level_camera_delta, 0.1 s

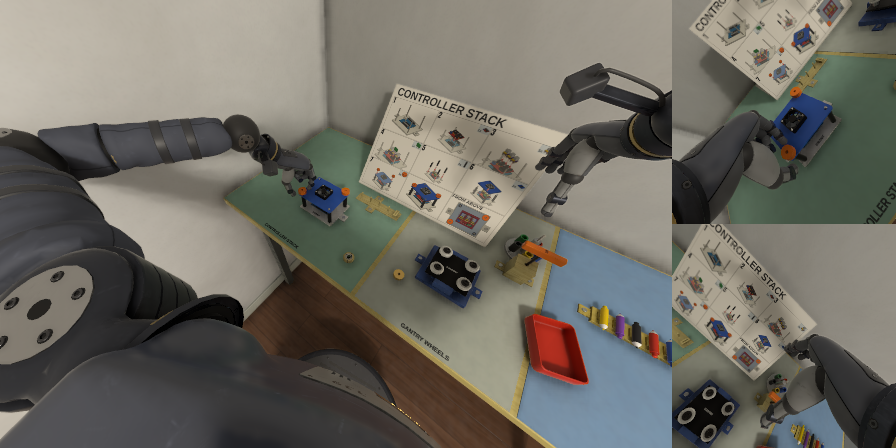R 356 263 277, 0 100 0, 45 0 89, 96, tips 15 -12 123, 21 106 124, 4 106 125, -13 107 122, -28 104 102. L -100 457 465, -1 100 -1, -86 -1 -51, 21, tips 15 -22 124, 15 -71 125, 6 -44 74, -10 -40 66, -21 -39 60. Head 27 53. Camera 1356, 0 80 60, 100 0 0

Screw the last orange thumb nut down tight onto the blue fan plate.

R500500500 L500501500501469500499t500500500i500500500m500500500r500500500l500500500
